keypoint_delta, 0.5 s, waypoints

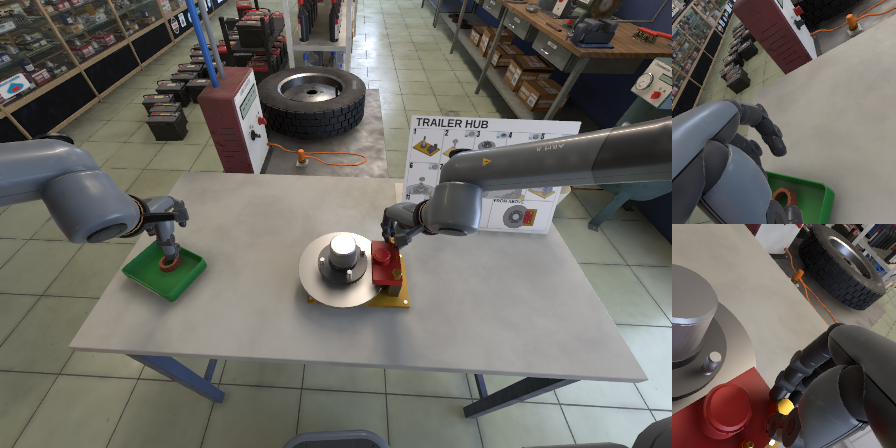R 134 512 396, -2 100 -1, -35 1 94, 10, tips 16 34 123, 25 60 125, 6 63 123, -13 40 63. L -319 443 350, 0 100 1, 29 1 -96, 29, tips 18 -16 108, 27 -78 109, 6 -44 75, -13 -40 66. Head -2 49. Camera 1480, 0 75 66, 100 0 0

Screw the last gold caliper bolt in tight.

R501501503477501513523501487t503521491i499485494m500491496r500500495 L500500500501500495499500504t500501500i500500500m500500500r500500500
